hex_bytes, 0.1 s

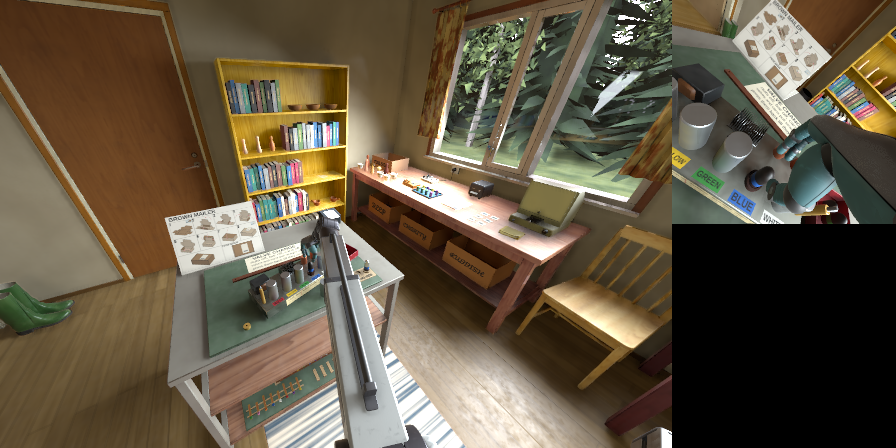R -119 639 788, 1 100 0, -70 0 72, 37, tips 15 22 122, 23 74 123, 7 73 123, -9 32 78, -18 32 70. Base. Camera 797, 0 51 86, 100 0 0

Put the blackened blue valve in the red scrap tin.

7FC7F78448008008009D0800800800800800800800800800800800800800800800800800800
